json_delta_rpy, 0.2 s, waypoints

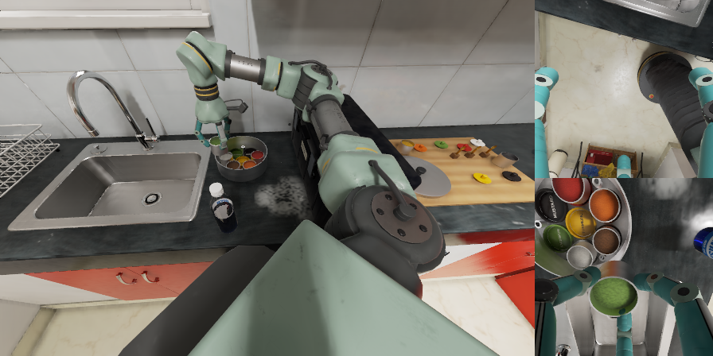R 515 -309 189, 0 0 -100, -27 96 1, 47, tips 0 -37 147, 18 10 147, -32 19 148. L 521 191 436, 0 0 -100, 0 -100 0, 142, tips 0 82 147, 71 -41 147, -71 -41 147. Base. Head -48 48. Camera 79 -60 547, 45 -50 -75, -74 -67 0

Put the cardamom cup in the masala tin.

{"right": {"position": {"x": 39.5, "y": -62.5, "z": -26.0}, "rotation": {"roll": -0.3, "pitch": -0.3, "yaw": 0.0}, "grip": 0.23, "thumb": {"thumb_x": 0.0, "thumb_y": 10.6, "thumb_z": -2.3}, "index": {"index_x": -9.5, "index_y": -5.1, "index_z": -4.5}, "middle": {"middle_x": 12.4, "middle_y": -8.8, "middle_z": -3.3}}, "left": {"position": {"x": 0.2, "y": 0.0, "z": -0.2}}, "base": {"forward": 0.2, "left": 0.1, "turn_left": 0.0}}
